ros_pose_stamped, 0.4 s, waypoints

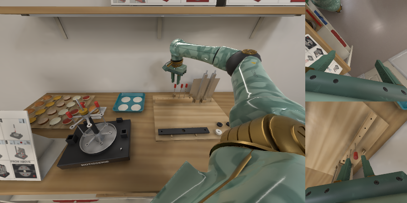R 480 -562 1098, 2 -17 -99, 99 13 0, 29. L 449 601 1245, 0 0 -100, -1 100 0, 110. Base. Head -40 40. Camera 116 -55 1428, 59 -50 -64, -65 -76 0
right_pose: {position: {x: 0.4801, y: -0.5618, z: 1.0985}, orientation: {x: 0.659, y: 0.747, z: -0.057, w: 0.064}}
right_gripper: {position: 0.0285}
left_pose: {position: {x: 0.4494, y: 0.6006, z: 1.2455}, orientation: {x: 0.004, y: -1.000, z: -0.002, w: 0.001}}
left_gripper: {position: 0.1100}
base: {forward: 0.0000, left: 0.0000, turn_left: 0.000}
head: {pan: -0.701, tilt: 0.693}

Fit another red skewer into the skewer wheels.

right_pose: {position: {x: 0.4803, y: -0.5665, z: 1.0698}, orientation: {x: 0.659, y: 0.748, z: -0.057, w: 0.065}}
left_pose: {position: {x: 0.4496, y: 0.6007, z: 1.2454}, orientation: {x: 0.004, y: -1.000, z: -0.002, w: 0.001}}
base: {forward: 0.0000, left: -0.0001, turn_left: 0.000}
